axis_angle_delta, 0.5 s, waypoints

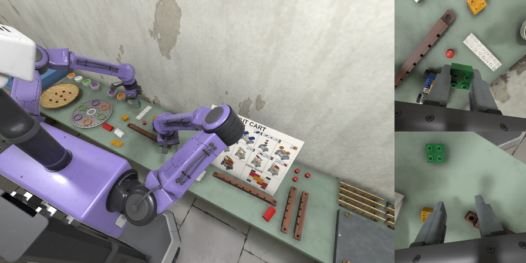R 382 -105 94, 0 1 -100, -56 83 1, 46. L 543 197 148, 0 0 -100, 89 45 1, 31. Base. Camera -17 -437 896, 55 26 -79, 42 -91 0

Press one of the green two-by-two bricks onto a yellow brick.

right rotation: -0.17 0.66 0.73 0.1
left position: 0.0 -0.1 0.0; rotation: 0.56 -0.10 -0.82 0.1; gripper: 0.0
base: -0.9 0.0 -4.1
